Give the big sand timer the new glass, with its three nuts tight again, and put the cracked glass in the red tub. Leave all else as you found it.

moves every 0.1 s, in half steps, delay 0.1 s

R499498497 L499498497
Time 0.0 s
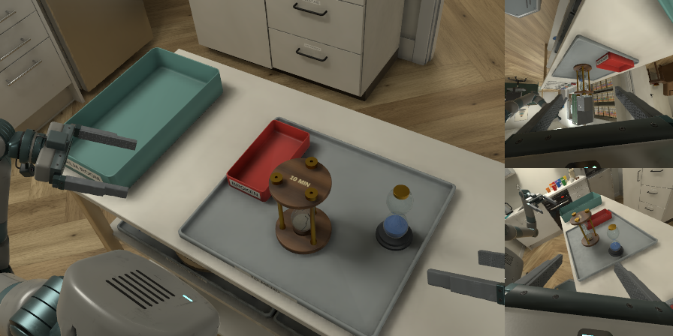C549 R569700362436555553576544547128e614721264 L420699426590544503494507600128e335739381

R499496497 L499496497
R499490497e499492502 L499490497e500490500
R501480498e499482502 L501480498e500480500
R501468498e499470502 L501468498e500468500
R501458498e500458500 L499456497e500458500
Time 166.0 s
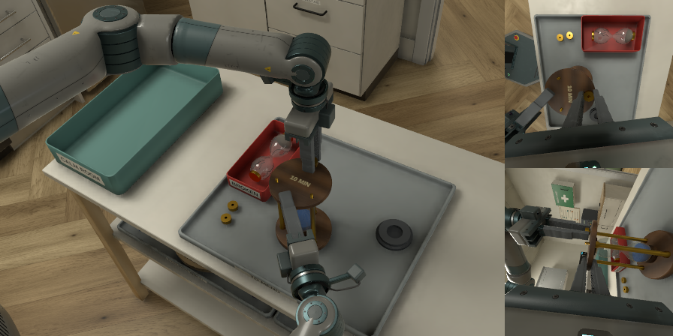C549 R498710410480500598500600500010e470714270 L513708428500600500551500586023e429631440

L499498497500654500500
L499498497500654500500
L499498497500654500500
L499498497500654500500
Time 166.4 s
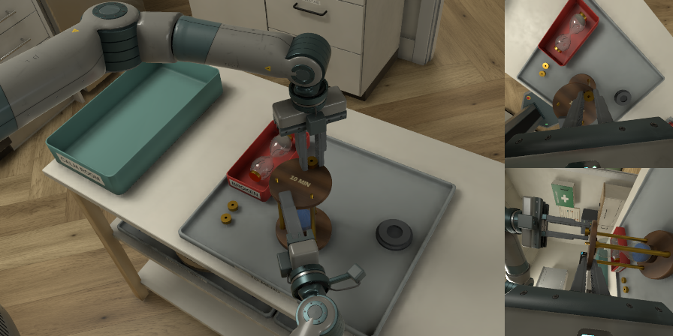C549 R498710410480500598500600500010e470714270 L513708428500600500598500519023e429629441

L499498497500654500500
L499498497500654500500
L499498497500654500500
L499498497500654500500e510488497
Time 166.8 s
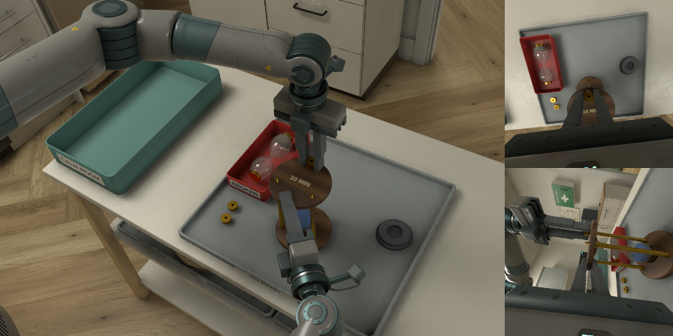C549 R498710410480500598500600500010e470714270 L513708428500600500579500439023e429628441

L499498497500646500500
L499498497500606500500
L499498497500562500500
hold
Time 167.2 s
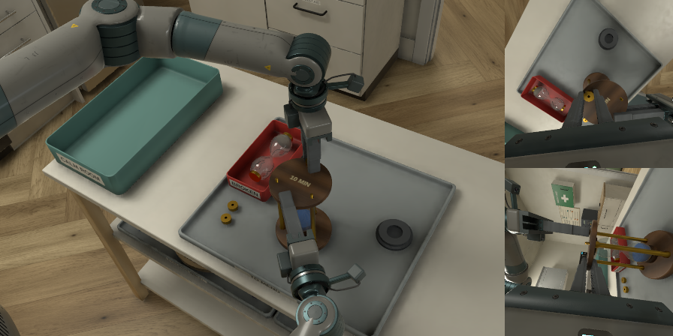C549 R498710410480500598500600500010e470714270 L513708428500600500519500402023e429626441

hold
hold
hold
L499498497500500500512
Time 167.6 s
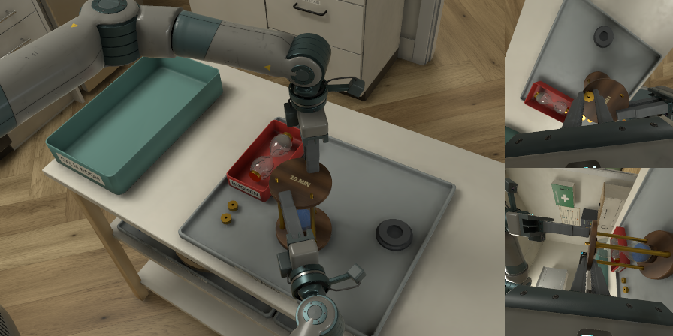C549 R498710410480500598500600500010e470714270 L513708428500600500512500401023e429626441

hold
hold
hold
L499498497500492500500
L499498497500452500500
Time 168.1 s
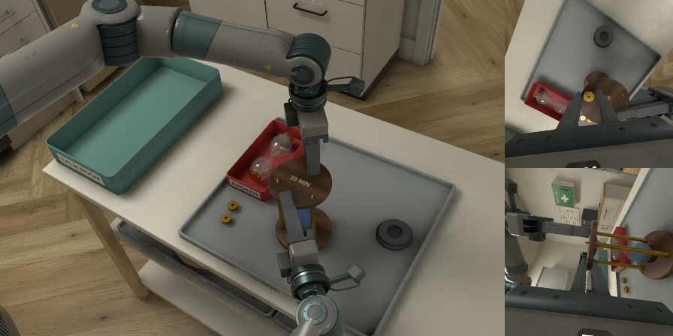C549 R498710410480500598500600500010e470714270 L513708428500600500512500401035e429626441

L499498497500408500500
L499498497500372500500
L499498497500356500500
L499498497500348500500
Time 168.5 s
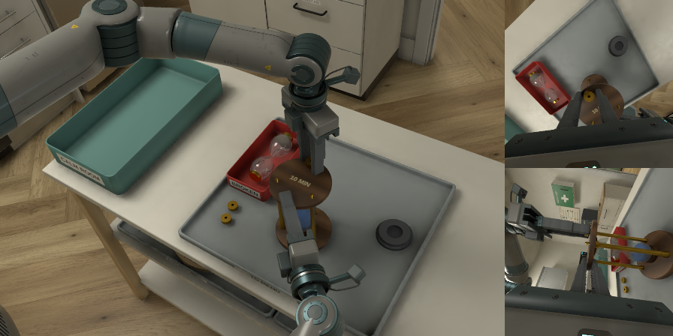C549 R498710410480500598500600500010e470714270 L512708428500600500557500418035e429627441

L499498497500346500500
L499498497500346500500
L499498497500346500500
L499496497500346500500
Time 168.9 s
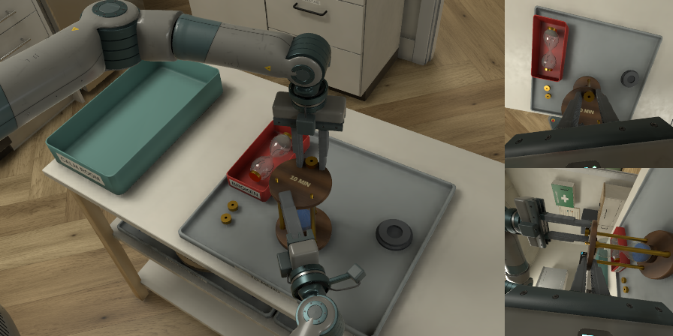C549 R498710410480500598500600500010e470714270 L512708428500600500599500488035e429628441

L499498497500346500500
L500498496501346498500
L501498496501348498500
L499498497500348500500
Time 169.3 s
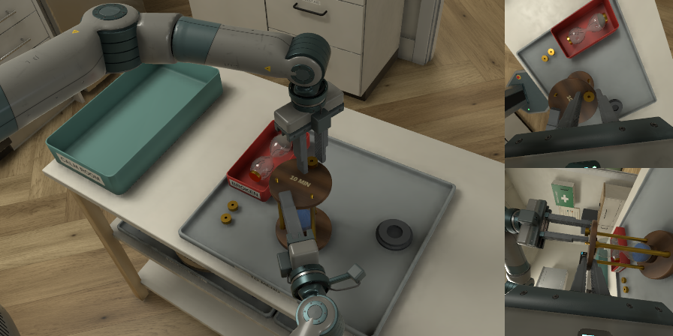C549 R498710410480500598500600500010e470714270 L513708428500600500575500566035e429630441

L499498497500346500500e506506496
L499496497500346500500
L499496497500346500500
L499496497500346500500
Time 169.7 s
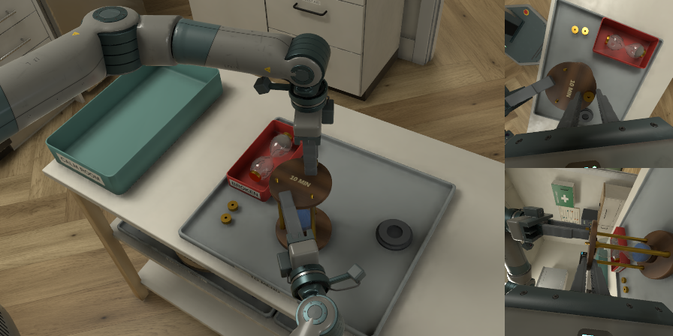C549 R498710410480500598500600500010e470714270 L513708428500600500500500600035e428631441

L499498497500346500500
L499498497500346500500
L499498497500346500500
L499498497500346500500
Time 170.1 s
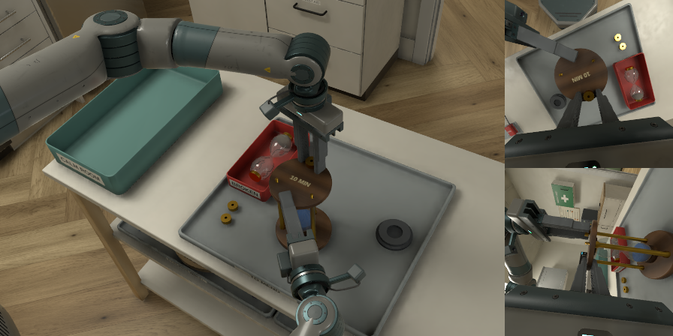C549 R498710410480500598500600500010e470714270 L513708428500600500425500566035e428633440

L499498497500346500500
L501498496500346500500
L499500497500346500500
L499498497500346500500
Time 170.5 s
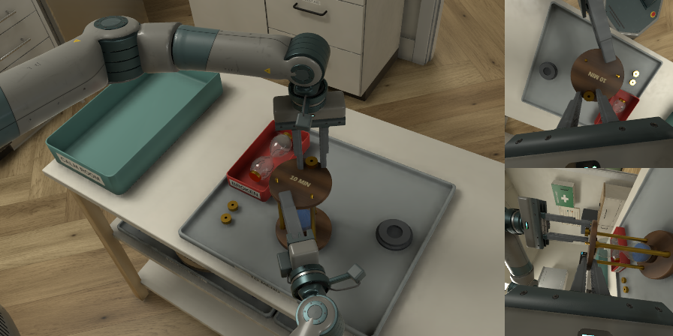C549 R498710410480500598500600500010e470714270 L513708428500600500401500488035e428635440

L499498497500354500500
L499496497500394500500
L499498497500440500481
L499498497
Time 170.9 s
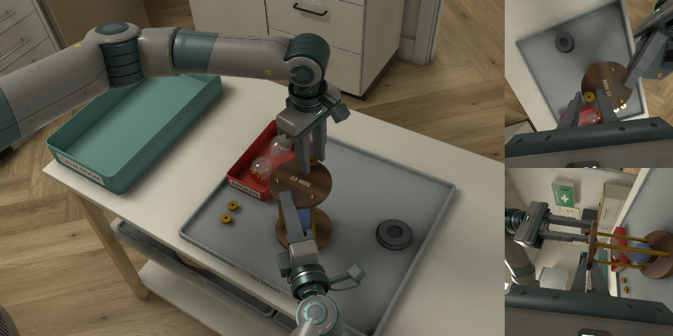C549 R498710410480500598500600500010e470714270 L513708428500600500434500425035e428638439

hold
hold
L499498497502506501500
L499498497502546501500
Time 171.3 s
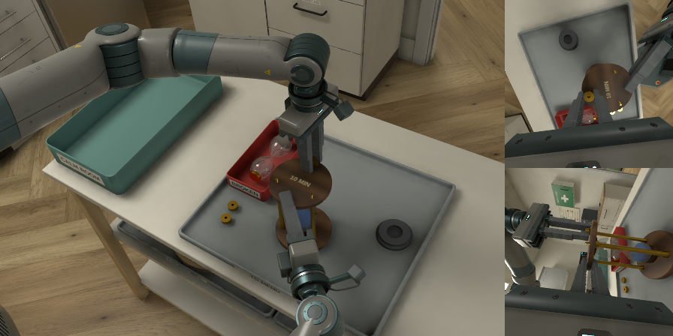C549 R498710410480500598500600500010e470714270 L513708428500600500438500421023e428638439

L499498497502592501500
L499498497502628501500
L499498497502646501500e508478501
L499498497502652501500
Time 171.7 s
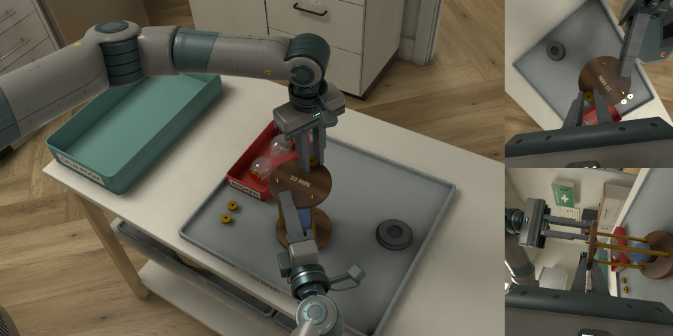C549 R498710410480500598500600500010e470714270 L513708428500600500409500459023e428637439

L499498497502654501500
L499498497500654500500
L499498497500654500500
L499498497502654501500
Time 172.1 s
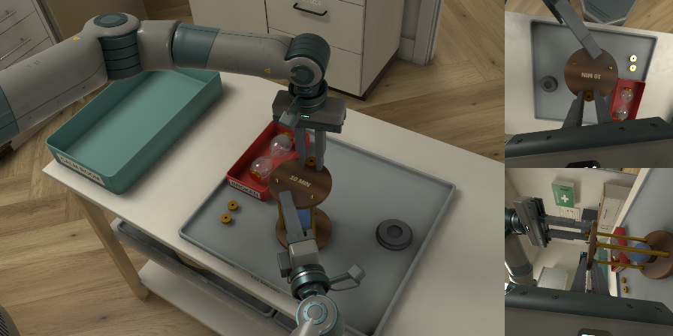C549 R498710410480500598500600500010e470714270 L513708428500600500409500541023e428634440

L499498497502654501500
L499498497502654501500
L499498497502654501500
L499498497502654501500
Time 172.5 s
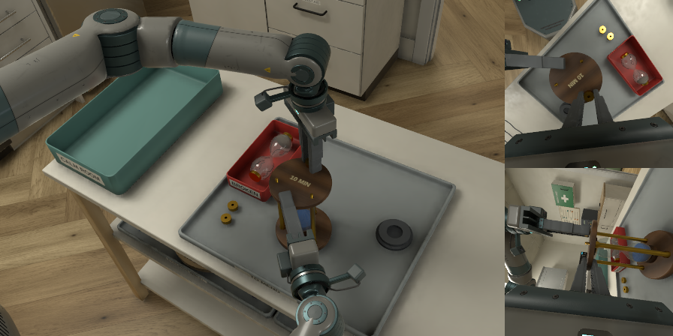C549 R498710410480500598500600500010e470714270 L513708428500600500470500595023e428632440

L499498497502654501500
L499498497502654501500
L499498497500654500500
L499498497500654500500
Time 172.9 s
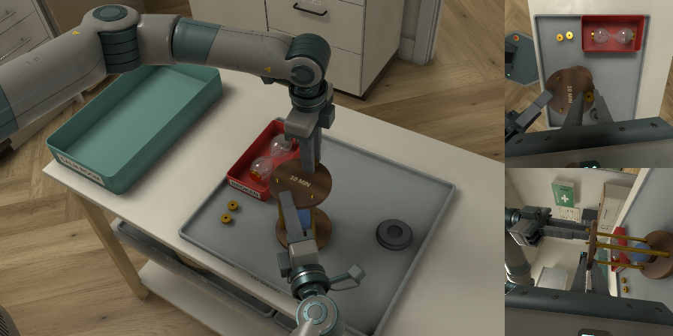C549 R498710410480500598500600500010e470714270 L513708428500600500551500586023e429631440

L499498497500654500500
L499498497500654500500
L499498497500654500500
L499498497500654500500
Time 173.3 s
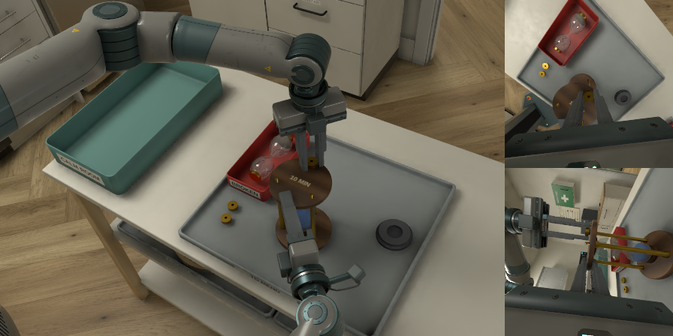C549 R498710410480500598500600500010e470714270 L513708428500600500598500518023e429629441

L499498497500654500500
L499498497500648500500
L499498497500610500500
L499498497500566500500
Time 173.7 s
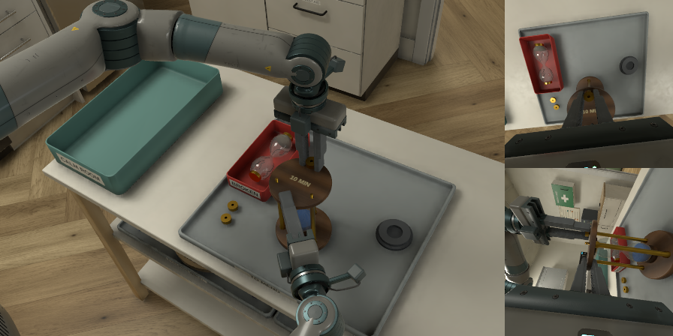C549 R498710410480500598500600500010e470714270 L513708428500600500580500440023e429628441

hold
hold
hold
hold
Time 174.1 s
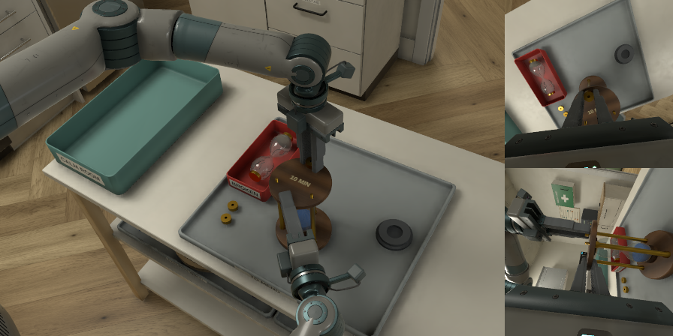C549 R498710410480500598500600500010e470714270 L513708428500600500567500426023e429628441

L499498497500500500512
hold
L499498497500494500500
L499498497501456498500
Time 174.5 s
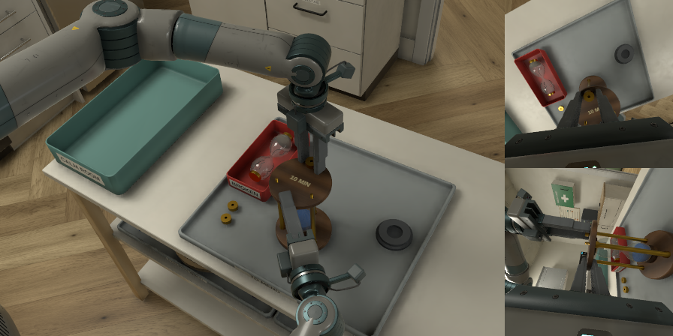C549 R498710410480500598500600500010e470714270 L513708428500600500567500426035e429628441

L499498497501410498500e505500498
L499498497500372500500
L499496497500354500500
L500498496500348500500
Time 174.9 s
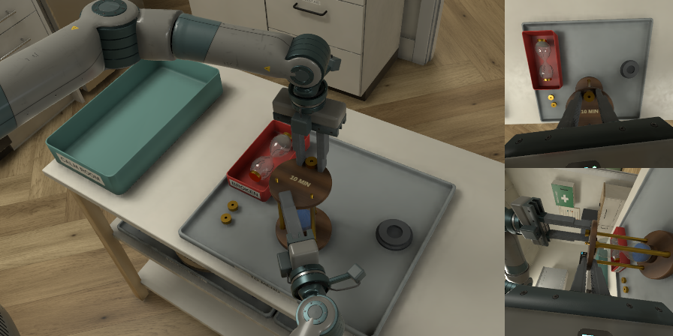C549 R498710410480500598500600500010e470713270 L513708428500600500594500465035e429628441

L500498496500346500500
L499498497500346500500
L499498497500344500500
L499498497500344500500
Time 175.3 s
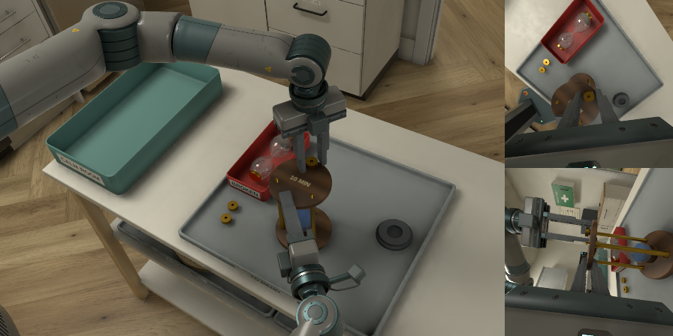C549 R498710410480500598500600500010e470713270 L513708428500600500589500546035e429629441

L499498497501344498500
L499498497501344498500
L499498497500344500500
L499496497500344500500
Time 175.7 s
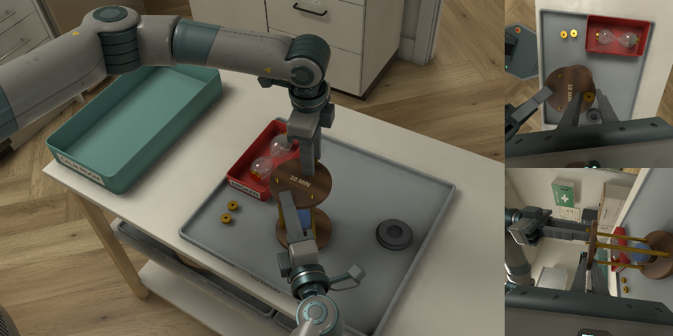C549 R498710410480500598500600500010e470713270 L513708428500600500523500597035e429631440

L499498497500344500500
L499498497500344500500e506508496
L499498497500344500500
L499496497500344500500
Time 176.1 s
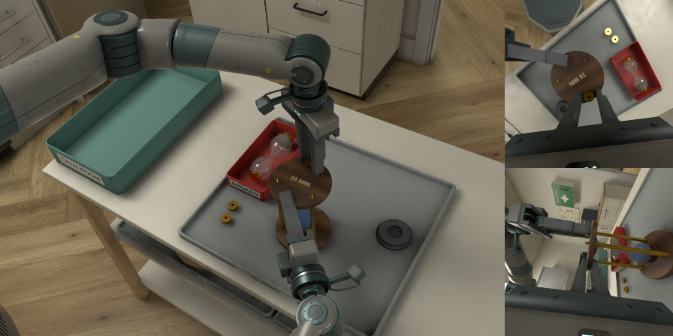C549 R498710410480500598500600500010e470713270 L513708428500600500441500581035e428633440

L499498497500344500500
L499498497500344500500
L501498498500344500500
L499498497500344500500
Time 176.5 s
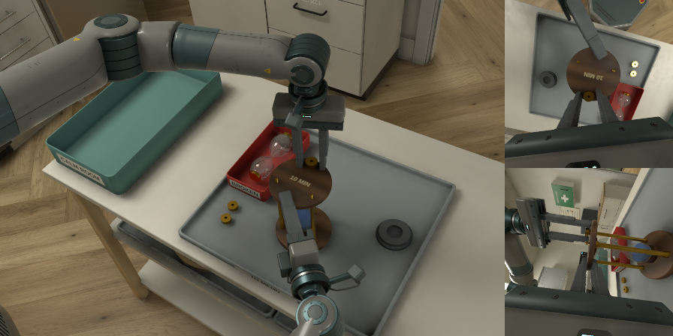C549 R498710410480500598500600500010e470714270 L513708428500600500400500508035e428634440

L499498497500350500500
L499498497502388501500
L499498497502434501481
hold
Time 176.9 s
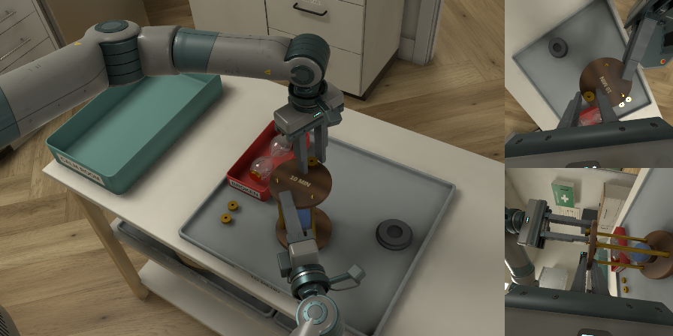C549 R498710410480500598500600500010e470714270 L513708428500600500421500438035e428637439

hold
L499498497
L499498497500504500500
L499498497500544500500
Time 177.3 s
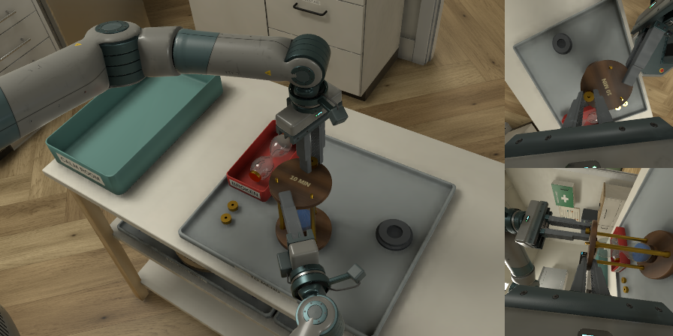C549 R498710410480500598500600500010e470714270 L513708428500600500426500433023e428637439

L499498497500590500500
L499498497500628500500
L499498497500646500500
L499498497500654500500
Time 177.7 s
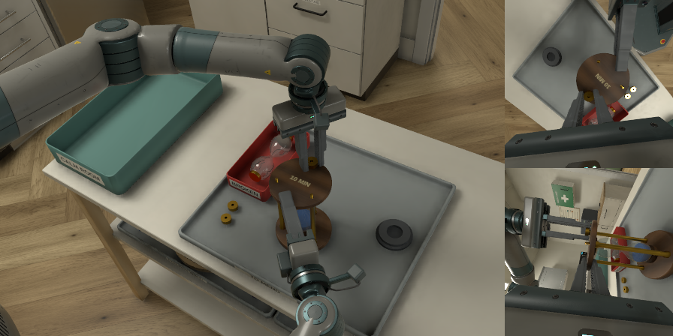C549 R498710410480500598500600500010e470714270 L513708428500600500403500474023e428636440

L499498497500656500500
L499498497500656500500
L499498497502658501500
L499498497502658501500
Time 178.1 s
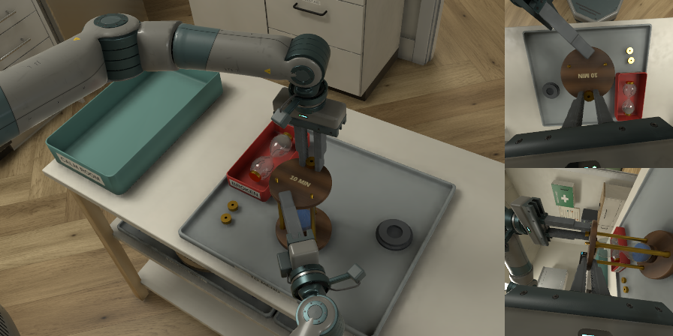C549 R498710410480500598500600500010e470714270 L513708428500600500417500556023e428634440

L499498497502658501500
L499498497502656501500
L499498497502656501500
L499498497502656501500
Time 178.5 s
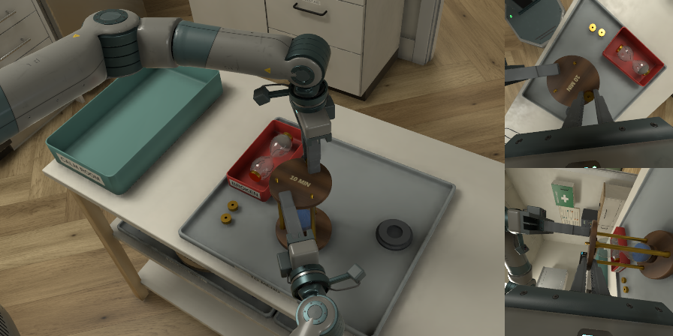C549 R498710410480500598500600500010e470714270 L513708428500600500488500599023e428632440

L499498497502658501500
L499498497502658501500
L499498497500658500500e507484498
L499498497500658500500
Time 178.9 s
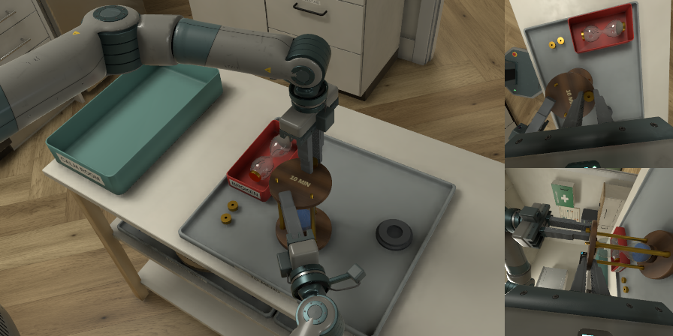C549 R498710410480500598500600500010e470714270 L513708428500600500568500573023e429631440

L499498497500658500500
L499498497500656500500
L499498497500656500500
L499498497500658500500
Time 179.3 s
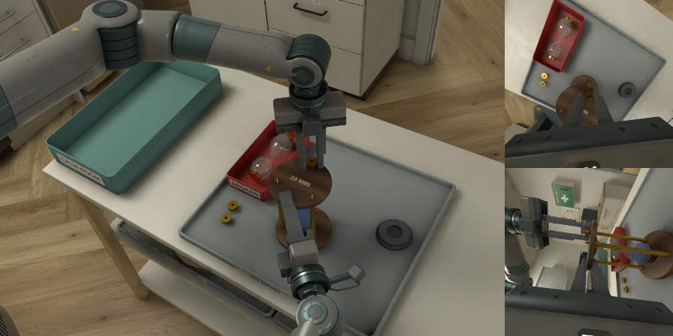C549 R498710410480500598500600500010e470713270 L513708428500600500600500497023e429628441

L499498497500654500500
L499498497500618500500
hold
hold
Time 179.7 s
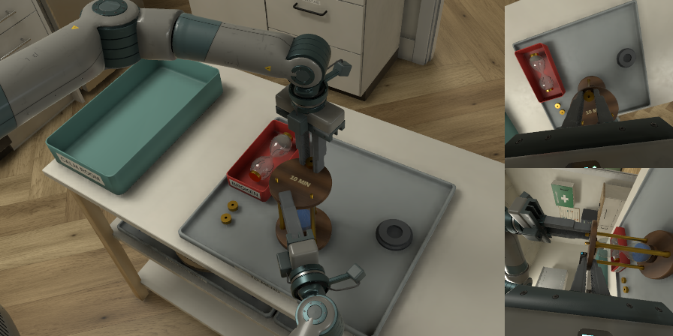C549 R498710410480500598500600500010e470713270 L513708428500600500571500429025e429627441

hold
hold
hold
L499498497502540501500
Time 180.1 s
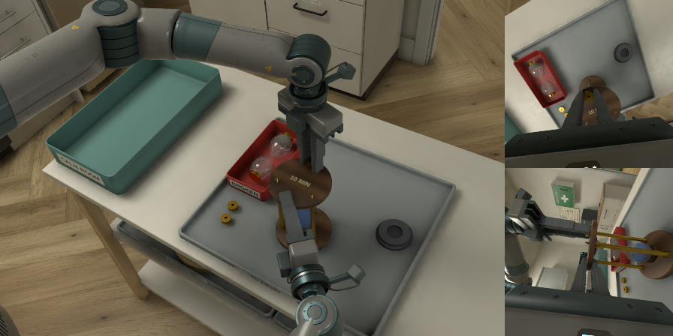C549 R498710410480500598500600500010e470713270 L513708428500600500565500424024e429627441

L499498497502572501500
L499498497500570500500
L499498497500546500500
hold
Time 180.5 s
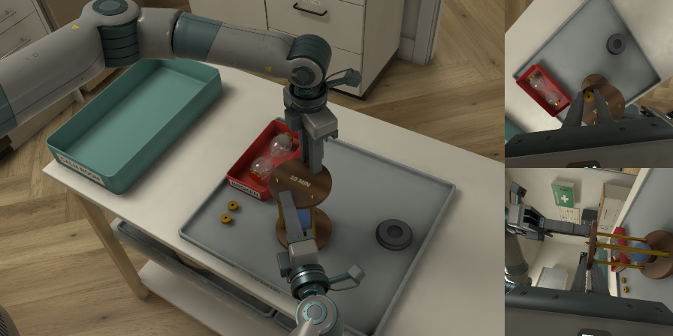C549 R498710410480500598500600500010e470713270 L513708428500600500540500408025e429627441

hold
hold
hold
L499498497500504500510
hold
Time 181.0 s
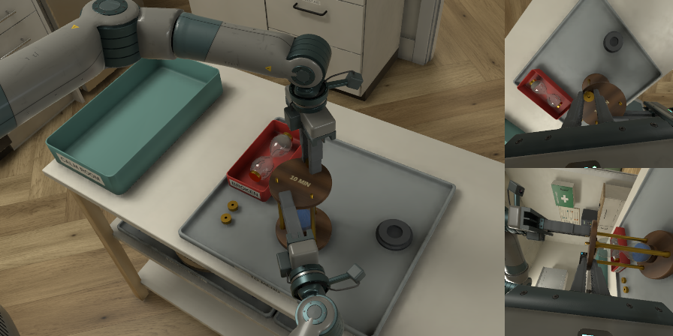C549 R498710410480500598500600500010e470713270 L513708428500600500536500407025e429627441

hold
hold
L499496497
L499484497
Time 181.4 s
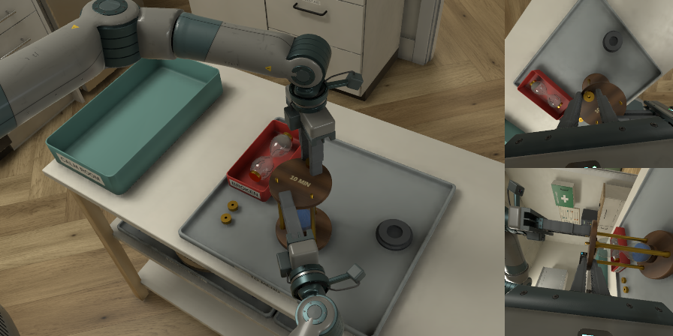C549 R498710410480500598500600500010e470713270 L513708428500600500534500406035e429627441

L499472497501496498500
L493460497501474498500
L480458497500446500500
L446468496500414500500
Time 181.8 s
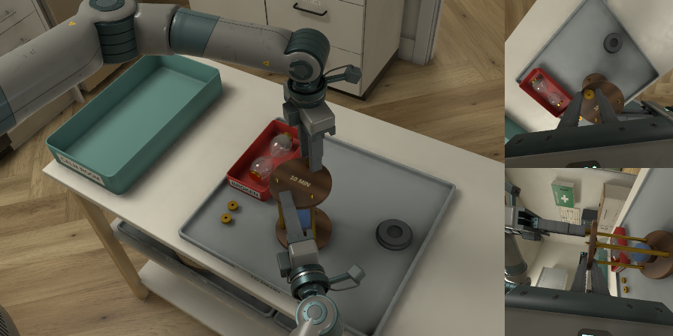C549 R498710410480500598500600500010e470713270 L512704428501600500540500409035e429625441

L412480496500392500500
L381492497500378500500
L368496497500372500500e390498546
Re495502507 L362498497497370501500e385498542
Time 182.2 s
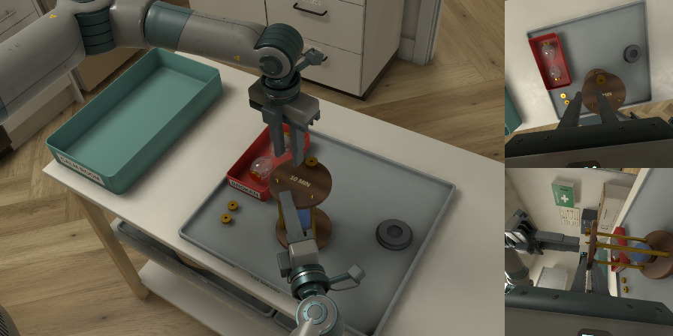C549 R498710410480500598500600500010e470713270 L499702428501600501584500446035e418624447

L363500495497366501500
L365508494497362501500
L374522495499358502500
L390538496500354500500
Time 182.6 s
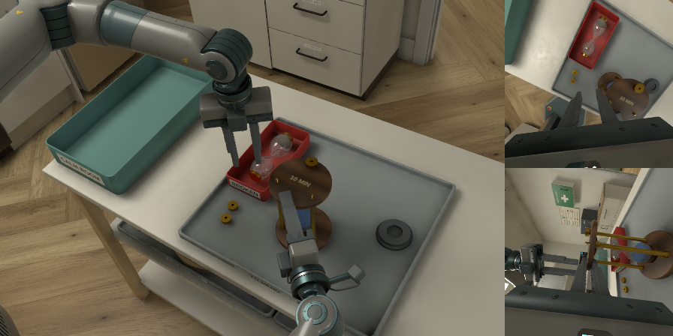C549 R498710410480500598500600500010e469714270 L477702428501600500599499516035e399624453

L412556496500352500500
L435570497498350499500e444538500
L456584496498350499500e465546495
L474598496498350499500e484552492
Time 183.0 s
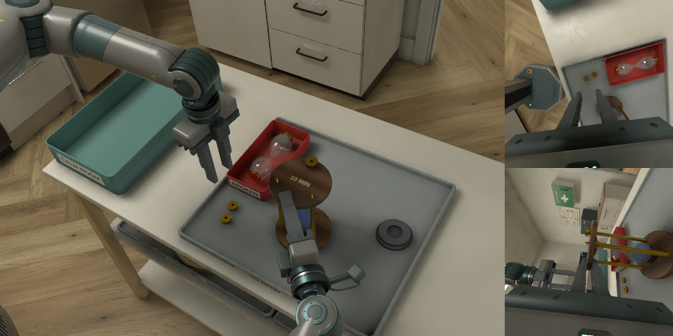C549 R498710410480500598500600500010e469714270 L463711428501600500556499583035e385629455

L486610497500350500500e499562487
L493614497500352500500e506568483
L497616497500354500500e507570481
L497608497500366500500
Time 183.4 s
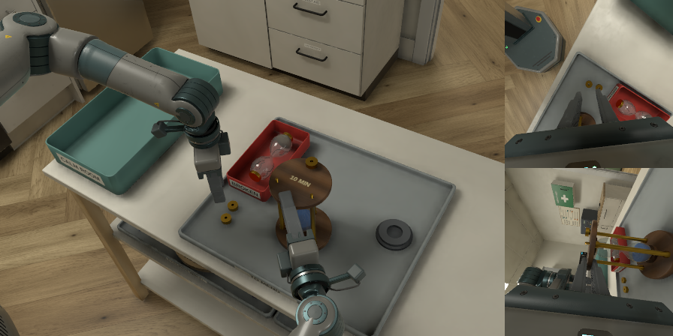C549 R498710410480500598500600500010e469714270 L461729428500600500477500597035e383638453

L499594497501384498500
L499574497501408498500
L501552498503434499500
L499532497502456501500
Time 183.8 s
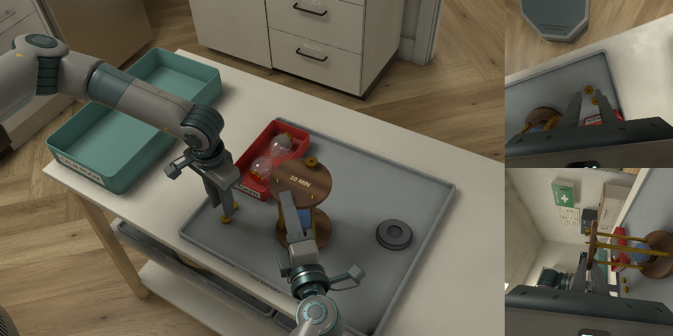C549 R498710410480500598500600500010e469714270 L461744428500600500425500566035e384648450

hold
hold
hold
hold
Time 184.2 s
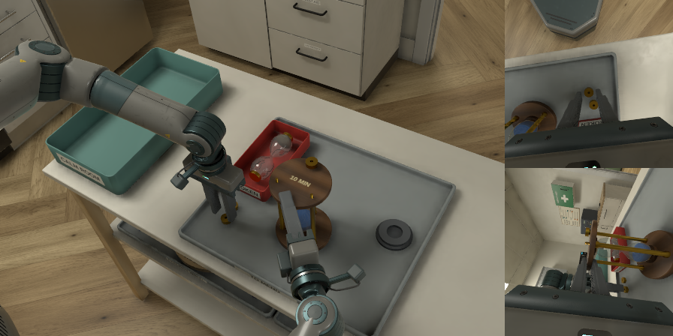C549 R498710410480500598500600500010e469714270 L461747427500600500416499554035e384651449

hold
L501508498
L501518498
L499528497
L498530499
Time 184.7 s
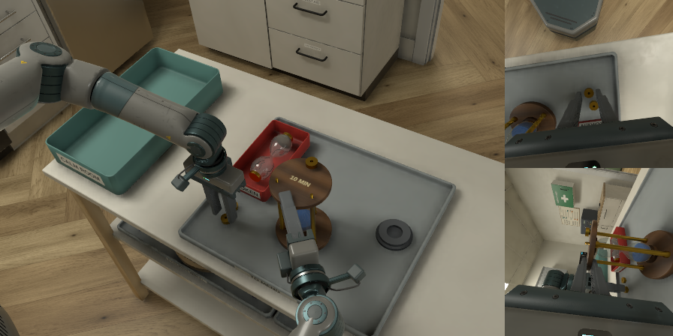C549 R498710410480500598500600500010e469714270 L461749427500600500416499555035e384652449

L500528500
L501522498
hold
hold
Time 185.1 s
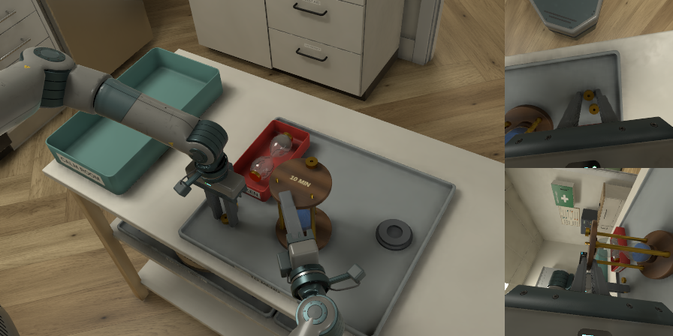C549 R498710410480500598500600500010e469714270 L461753428500600500416499555035e385654448

L499500497
hold
L499498497501500498481
hold
hold
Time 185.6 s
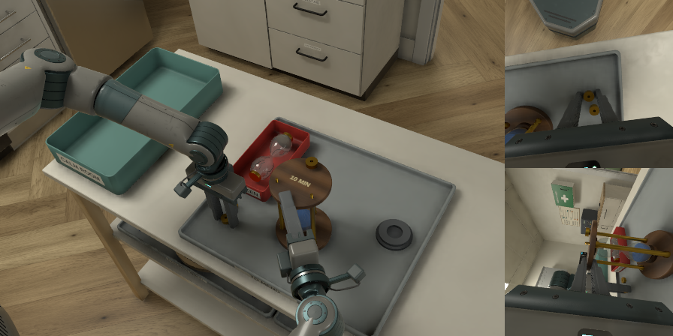C549 R498710410480500598500600500010e469714270 L461754428500600500416500555027e385654447

L501498498500500500500
hold
hold
hold
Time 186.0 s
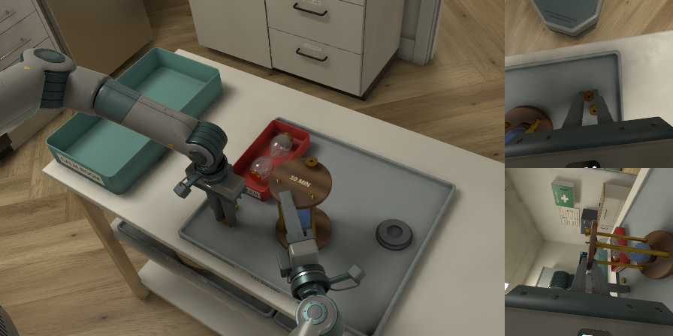C549 R498710410480500598500600500010e469714270 L461754428500600500416500555023e385654448

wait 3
L501498498
hold
hold
L501484498
L499466497500498500500
L499432497500488500500
L499400497500474500500e489456517
